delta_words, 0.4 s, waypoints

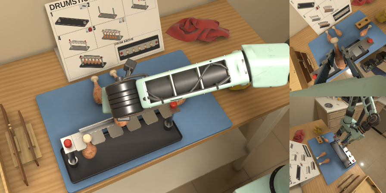R -22 776 518, -5 84 54, 100 0 10, 28. Base. Camera 1037, 5 82 57, 100 -6 0

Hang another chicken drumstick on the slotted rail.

R down 38 near 86 tipaway 30 ccw 1 tipleft 3 close 3
